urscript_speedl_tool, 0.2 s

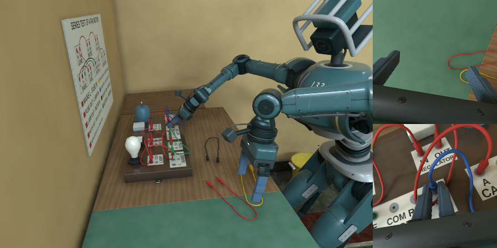R -104 540 1312, -73 67 8, 10 0 99, 11. L 135 421 615, -18 98 -2, -10 0 99, 110. Base. Camera 595, -2 38 92, 100 5 0

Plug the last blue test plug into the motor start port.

speedl(in_tool([-0.002, 0.000, -0.002, 0.00, 0.00, 0.00]), a=5) # right
rq_move(190) # right
speedl(in_tool([0.000, 0.000, 0.000, 0.00, 0.00, 0.00]), a=5) # left
rq_move(0) # left
set_base([0.000, 0.000, 0.00])
